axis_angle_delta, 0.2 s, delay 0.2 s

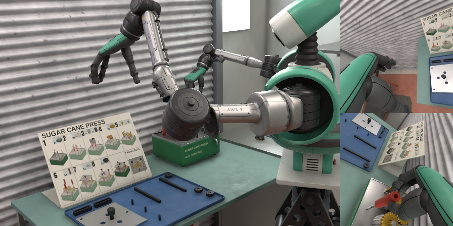R 488 -520 305, -2 3 -100, 63 78 1, 12, tips 15 30 124, 24 59 125, 6 55 125, -10 43 56, -22 42 51. L 504 208 526, 0 0 -100, -100 0 0, 96, tips 15 12 123, 21 -106 124, 4 -106 125, -13 -107 122, -28 -104 102. Base. Camera -28 1253 739, 33 -91 -26, -94 -33 -4

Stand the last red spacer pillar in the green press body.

right position: 0.0 0.1 -7.1; rotation: 0.78 0.60 0.18 0.1; gripper: 0.0; thumb: 0.2 1.7 -0.5; index: -0.1 -0.9 -0.3; middle: 0.0 -0.6 -0.3; ring: 0.0 -0.1 0.0; little: 0.0 0.0 0.0
left position: 0.0 0.0 0.0
base: 0.0 0.0 0.0
